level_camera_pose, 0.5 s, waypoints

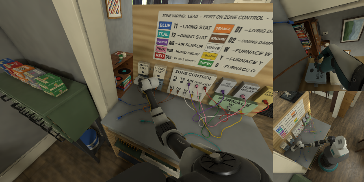R 26 494 672, 9 72 68, -92 -21 34, 1, tips 16 35 123, 16 57 126, 7 45 63, -10 43 56, -22 42 51. Base. Head -25 39. Camera 1474, 1 65 76, 100 -1 0
R506623418509572568408479534001t500500500i500500500m500500500r500500500l500500500 B500500500 E500500

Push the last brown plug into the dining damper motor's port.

R510634430518573566418474551000t503518493i503480492r499499501 B500500501
